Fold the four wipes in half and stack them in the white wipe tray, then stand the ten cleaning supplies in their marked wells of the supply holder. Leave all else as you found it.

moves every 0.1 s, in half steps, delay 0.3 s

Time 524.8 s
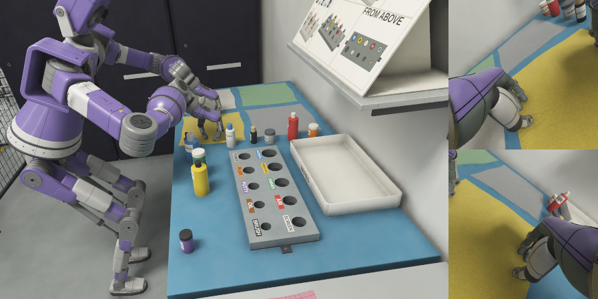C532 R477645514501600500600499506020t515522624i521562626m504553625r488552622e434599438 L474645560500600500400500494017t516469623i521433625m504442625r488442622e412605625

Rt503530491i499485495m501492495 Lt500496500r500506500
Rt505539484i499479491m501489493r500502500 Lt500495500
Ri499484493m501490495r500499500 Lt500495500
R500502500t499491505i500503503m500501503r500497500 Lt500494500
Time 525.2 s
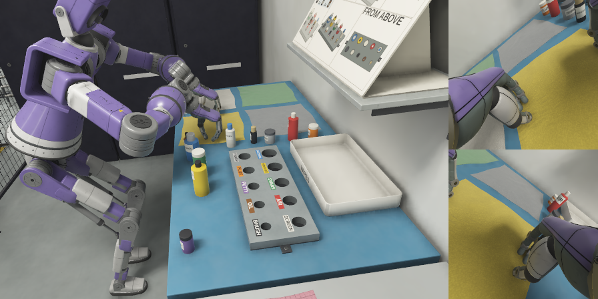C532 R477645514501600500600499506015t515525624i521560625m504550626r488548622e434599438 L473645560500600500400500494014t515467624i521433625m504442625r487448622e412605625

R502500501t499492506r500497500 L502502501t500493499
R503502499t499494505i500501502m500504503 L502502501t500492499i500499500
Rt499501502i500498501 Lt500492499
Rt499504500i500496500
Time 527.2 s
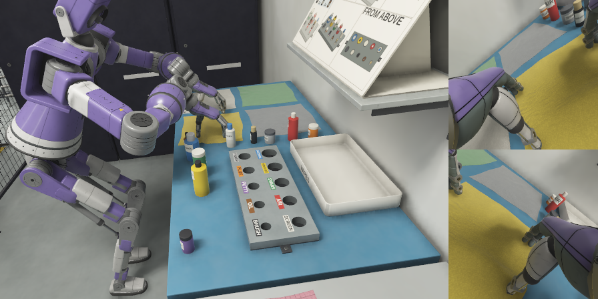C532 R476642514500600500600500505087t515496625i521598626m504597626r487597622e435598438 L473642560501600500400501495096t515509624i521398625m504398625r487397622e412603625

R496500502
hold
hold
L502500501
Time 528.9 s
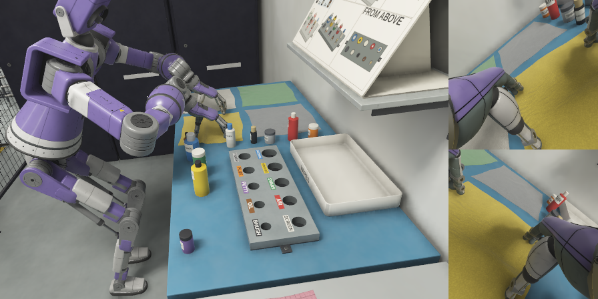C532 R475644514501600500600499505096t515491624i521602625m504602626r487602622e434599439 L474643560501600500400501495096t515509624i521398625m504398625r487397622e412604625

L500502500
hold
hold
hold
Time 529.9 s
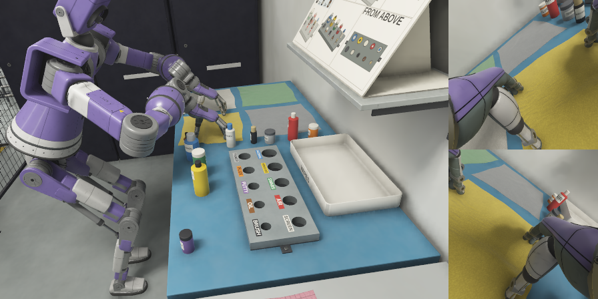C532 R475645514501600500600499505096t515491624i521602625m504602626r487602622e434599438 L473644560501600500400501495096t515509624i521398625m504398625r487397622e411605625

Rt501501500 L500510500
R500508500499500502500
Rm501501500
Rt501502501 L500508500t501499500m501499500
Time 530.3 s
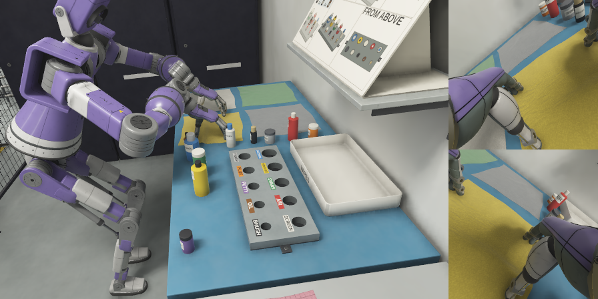C532 R475645514502600500600498505096t514491624i521602625m503602625r487602622e434600438 L474645560501600500400501495096t515509624i521398625m504398625r487397622e411605625

hold
hold
hold
Rt501502501m501502500 Lm501499501
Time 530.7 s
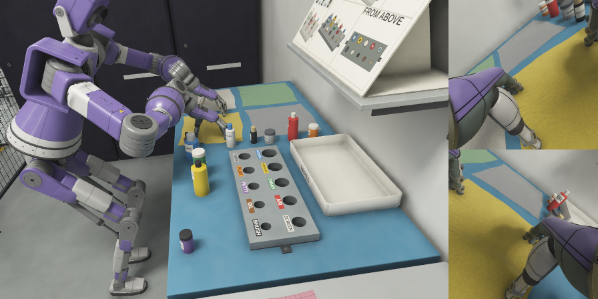C532 R475645514502600500600498505096t515490624i521602625m504602625r487602622e434600439 L474645560501600500400501495096t515509624i521398625m504398625r487397622e411605625

hold
Lt501498501
Rt501503501i500501499m501500500 Lt501497501i500498499m501500500
Rt501507501i500496500m500493500r500495500 Lt500491501i500504500m500506500r500506500
Rt500513500i500490500m500488500r500489500 L500508500498502499500t500486501i500509500m500512500r500511500
Rm500487500r500489500 Li500508499r500511500
Rt500513500m500487500r500489500 L497506501500500500500t501487500m500512500r500511500
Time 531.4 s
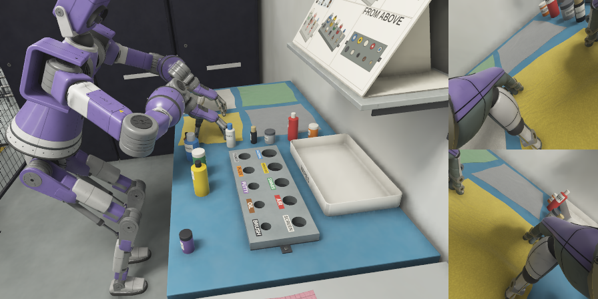C532 R475645514501600500600499505095t515491624i521601626m504602625r487602622e434599439 L474645560501600500400501495096t515509624i521399626m504398625r487397622e411605625

Rt500514500i500492499m500487500r500489500 Lt501500500i500507499m500512500r500512500
Rt500502501i500489500m500488501r500495500 L502508501i500511500m500512500
Rt501504501i499500500m500500501 Lt501488501i500506501m500502500r500502500
Rt501520500i500494500m500496500r500499500 Lt502470499i500511500m500504499
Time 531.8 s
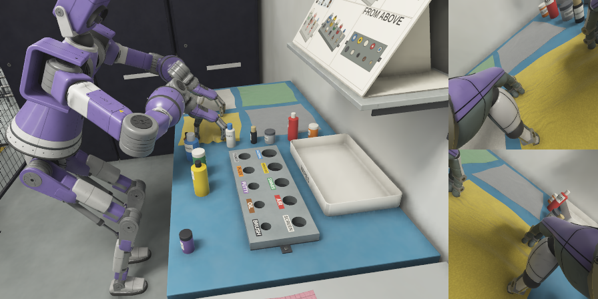C532 R475645515501600500600499505077t515500624i521592626m504591625r487589622e434600439 L473645560502600500400502495077t514501624i521408625m504409625r487411622e411605626

Rt502536496i500487499m500492499 Lt503454495i500516499m500508499r500498500
Rt503545492i500479498m500488498 Lt503454493i500519498m500510499
Rt504543490i500482497m500487498r500497500 L506508502t504458490i500518496m500513499r500506500
R506508499t503530490i500485496m500486498r500492500 Lt499518502i500490500m500500501r500504500
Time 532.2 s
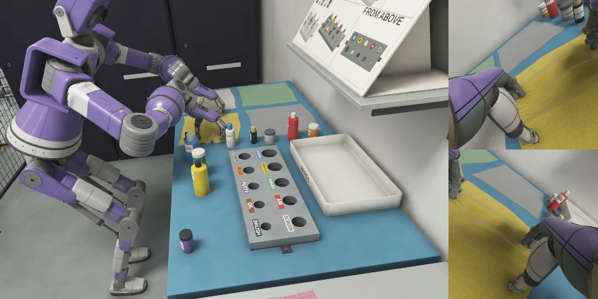C532 R475645515501600500600499505067t514504625i521585626m504588625r487584622e434599439 L473645560501600500400501496066t514497624i521419626m504414625r487416622e411605626

R500500500t500506499i500490498m500489499r500487500 L500500500t498531506i500484501m500496501r500502500
Rt499497503m500491500r500486500 Lt498532506i500484502m500494502
Rt499497503i500496500m500493500r500488500
Rt500501501i500495500m500495500r500492500 Lt500510500m500499500
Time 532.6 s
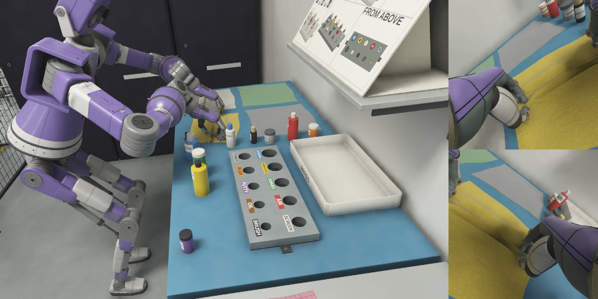C532 R475646515501600500600499505003t518549615i521564622m504571623r487578622e434600439 L474645560502600500400502495025t516467622i521430624m504424624r487420622e411605626

Rt500504499i500495500m500495500r500494500 Lt500509500i500501500m500501500
Rt500504499r500496499 Lt500508500
Rt500499501i500498500m500498501r500496499 Lt500507500
Rt499496502i500500501m500500501r500496500
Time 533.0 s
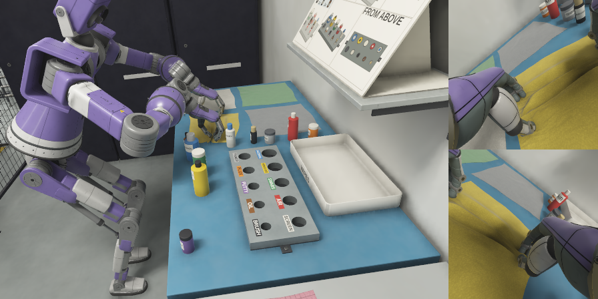C532 R475645515501600500600499505000t517545619i521559623m504562623r487564622e434599439 L474645560502600500400502495052t515486624i521419625m504419625r487419622e411605625

Rt499494503i500501501 Lt500505500
Rt499493503r500497500 L497500501t500503500
Ri500502501m500500501 L498498499m500501499
Rt500496502 L500494500t500500501
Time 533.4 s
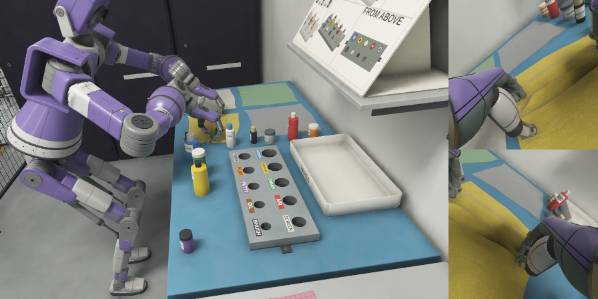C532 R475645515501600500600499505001t516543620i521558624m504560624r487559622e434599439 L474645560502600500400502495056t515490624i521419625m504419626r487419622e411605625

Rt500496502r500499500 L503492499499500502500t500496500
Rr500499500 L509494501t500495500m500499500
Rr500498500 L513496502
L513500502
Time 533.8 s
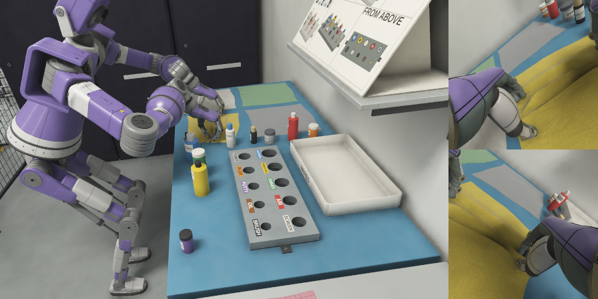C532 R475645515501600500600499505006t515538623i521560625m504560625r487557621e434599439 L474644560502600500400502495057t515492625i521419625m504420625r487419622e411605625

L511502502t500499500
L507504500
L503504499
L500504500502500501500
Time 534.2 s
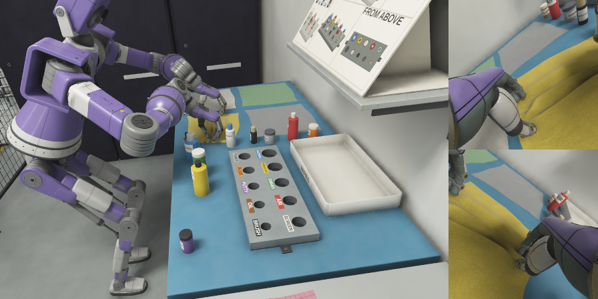C532 R475645515501600500600499505007t515538623i521560625m504560625r487555621e434599439 L476644561501600500400501495053t515487624i521419625m504419625r487419622e412604625

hold
hold
L500502500
L500504500
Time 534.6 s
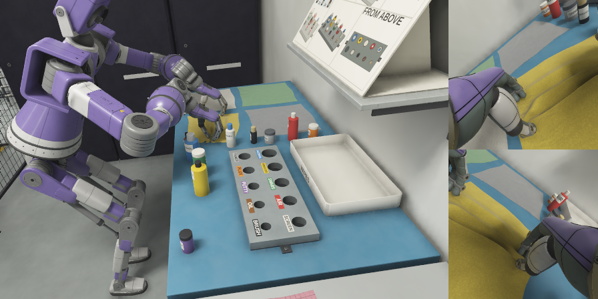C532 R475645515501600500600499505007t515538623i521560625m504560625r487555621e434599439 L477644561500600500400500495053t515487624i521419625m504419625r487419622e412605625

Rt500496501 L500506500
L500508500
L500508500
L500510500
Lt500499500
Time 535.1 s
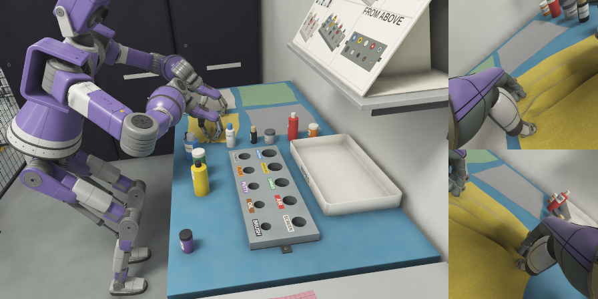C532 R475645515501600500600499505007t515538623i521560625m504560625r487555621e434599439 L477645561500600500400500495053t515487624i521419625m504419625r487419622e412605624

hold
L500508500i501500500m500500501
hold
Lt501498500
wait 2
Lt500495500i500504500m500504500r500505500
Lt500494500i500505500m500505500
Lr500505500
L497508501t500499500i500505500r500505500
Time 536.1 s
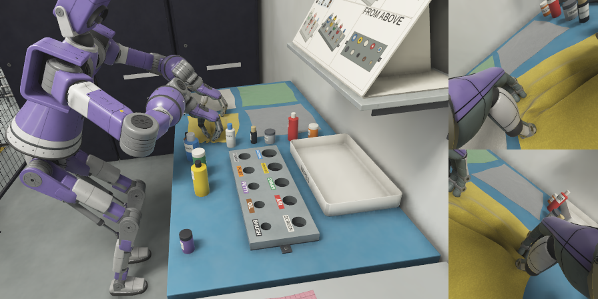C532 R475645515501600500600499505007t516538623i521560625m504560625r487555621e434599439 L477645561501600500400501495053t515488624i521420625m504420625r487419622e412605624

Li500505500m500505500r500506500
Lm500505500r500506500
Li500504500m500505500r500506500
Li500505500m500501500r500506500
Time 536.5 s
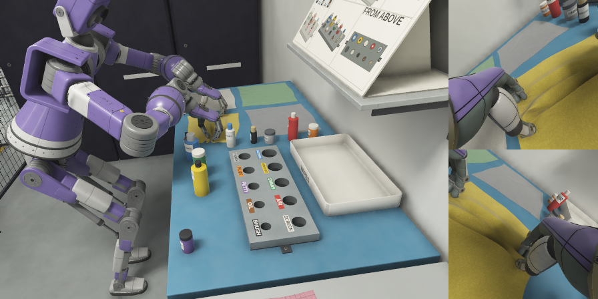C532 R475645515501600500600499505007t516538623i521560625m504560625r487555621e434599439 L477645561501600500400501495048t514487624i521426625m504422625r487426622e412605624

L497510501r500506500
Li500505500r500506500
Li500505500r500506500
Lr500506500
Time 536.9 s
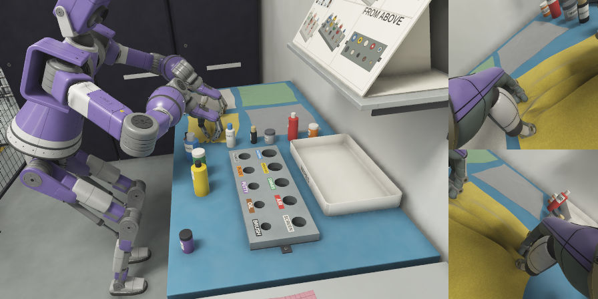C532 R475645515501600500600499505007t516538623i521560625m504560625r487555621e434599439 L477645561501600500400501495046t514488624i521431625m504423625r487433622e412605624

Lt501494500i499503499m500501500r500496500
Lt502478497i499511497m501506499
L497508501t503465492i499519494m501510498
L499508502t504459488i499521493m501513497r500499500
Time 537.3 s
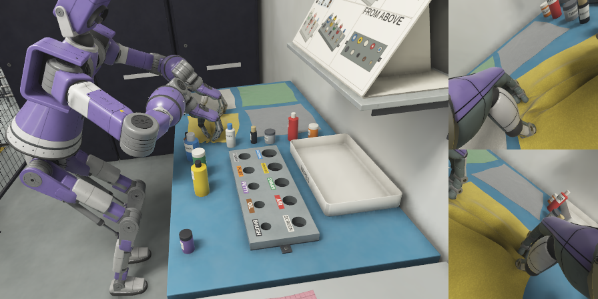C532 R475645515501600500600499505007t516538623i521560625m504560625r487555621e434599439 L477645561502600500400502495045t514488624i522432626m504424625r487440622e412605624

Lt503470489i499516494m500514497r500504500
L497506501i499514495m500512497r500507500
L499506502t503481492i500516495m500508499r500507500
L499508502t503480491i500518494m500506499r500507500
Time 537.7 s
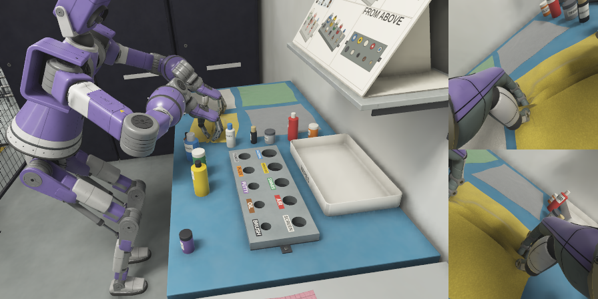C532 R475645515501600500600499505007t516538623i521560625m504560625r487555621e434599439 L477645561501600500400501495006t516460619i520446622m505432623r487434622e412605624

Lt504478490i500519493m500505500r501506500
L497510498499502502500t503476489i496519492m500506499r501506500
Lt503475488m500508498r500505499
Lt504474487i496521491m500508498r500504499
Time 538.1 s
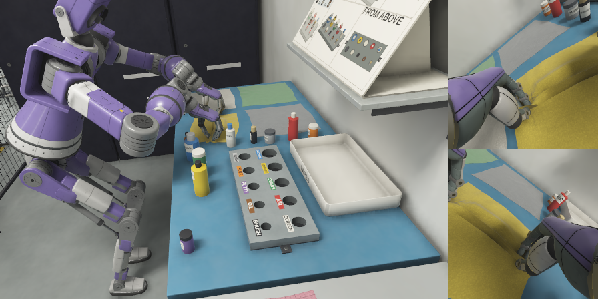C532 R475645515501600500600499505007t515538623i521560625m504560625r487555621e434599439 L477645561501600500400501495000t517460621i526449624m504442622r487443622e412605624

Lt505474487i498523490r500503500
Lt506473487i498524490m500507498r500503500
Lt506472486i497524488r500503500
Li497524488m501507497r500503500
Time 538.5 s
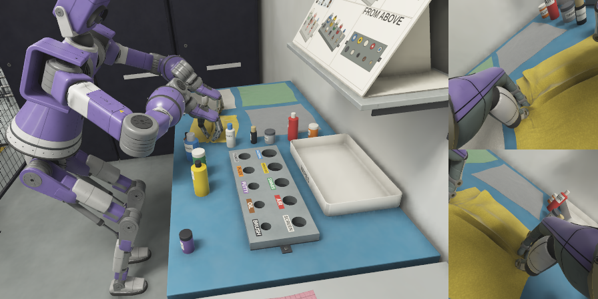C532 R475645514501600500600499505007t516538623i521560625m504560625r487555621e434599439 L477645560501600499400501496000t513459621i520448625m504445623r487449621e412605624

Lt507471485i496524487m501508497
hold
hold
R500504500 Li496525487
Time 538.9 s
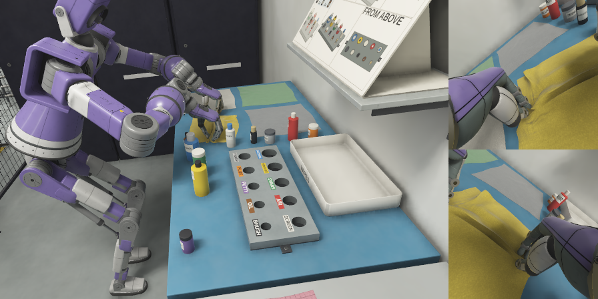C532 R475645515501600500600499505007t516538623i521560625m504560625r487555621e434599439 L477645560501600499400501496000t513458621i522450626m504447623r488452622e412605624

R500506500
Lt506471485
Lt507470485m501508496
R500508500
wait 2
Rt499500500i500498500m500499500 L501512503
Rt501512496i500492498m500495499
Rt503524489i499485494m501492496
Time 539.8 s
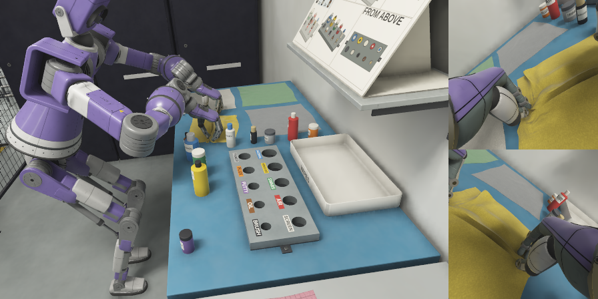C532 R475645515501600500600499505007t516538623i521560625m504560625r487555621e434599439 L477645560501600499400501496000t513458622i522449626m505447624r488453622e412605625

Rt504530483i499480491m501490495
Rt504525486i499481492m501492496r500499500
hold
R499508502
Ri497481492m500492497r500498500
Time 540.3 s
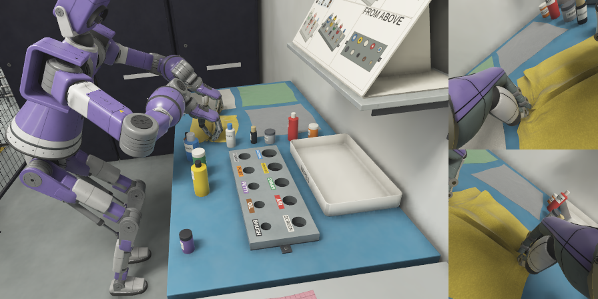C532 R475645514502600500600498505000t516547620i521558624m505555623r487555621e434600439 L477645560501600499400501496000t513458622i522449626m505447624r488453622e412605624

Rt503524486
Rm500492497
Ri499480491
L501510503
R499504497 L501508503
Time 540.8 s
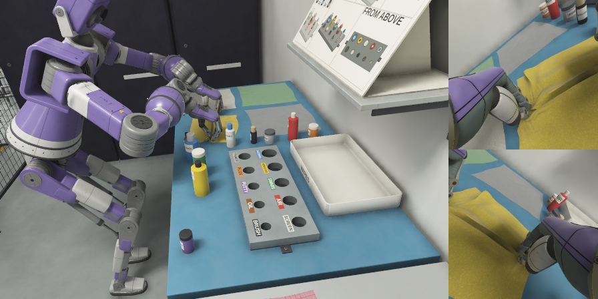C532 R475645515502600500600498505000t516547620i520558625m505554623r487553621e434600439 L477645560501600499400501496000t513458622i522449626m505447624r488453622e412605624

R502498497 L501502503
R501490498 L502494501503498502500
R502478501501500503500t505525486m500492496 L500482500
R501466503501500503500 L499468497
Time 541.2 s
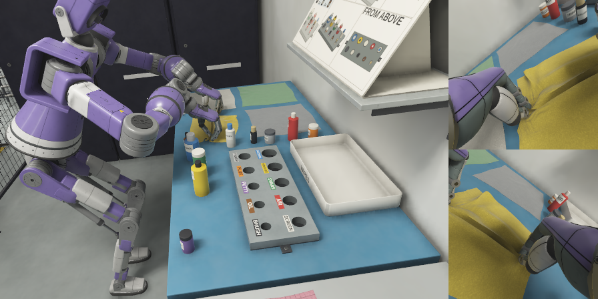C532 R475645515502600500600498505000t514547620i517558624m504554624r487552621e434600439 L477645560501600499400501496000t513458622i522449626m505447624r488453622e412605624

R499460502 L499462497
R500456500 L501460498500498500500
R502456501 L500458500
R503456499i503479491 L500456500
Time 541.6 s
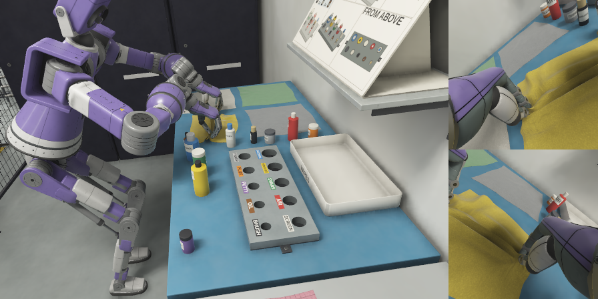C532 R475642515500600500600500505000t514547620i517558624m504554624r487552621e435598439 L477642560500600501400500495000t513458622i522449626m505447624r488453622e413604624

R502458501 L497458501
R502458501499500497500 L498456499501498498500
R502456501 L498456499e512476503
R503456499499498497500r500499500 L497458501499498497500
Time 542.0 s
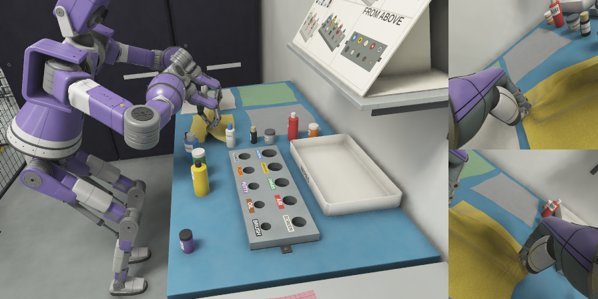C532 R475632515500600500600500505000t514547620i517558625m503554624r487552621e437594439 L477633560500600500400500494000t513458622i522449626m505447624r488453622e416601624

R504458501 L497458501501500496500
R504460501501500496500 L497458501501500496500
R504460501501500496500 L497458501501500496500
R503466499501498496500 L497466501
